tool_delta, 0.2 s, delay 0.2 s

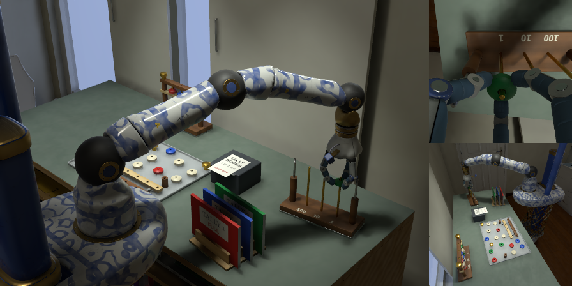R 332 883 1370, 0 100 1, -40 -1 92, 27, tips 0 -19 146, 18 11 146, -20 13 146. Base. Camera 1029, -1 49 87, 100 1 0

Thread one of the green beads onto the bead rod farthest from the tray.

R500500555500500500485t499507497i488496495m514492493 B500500500
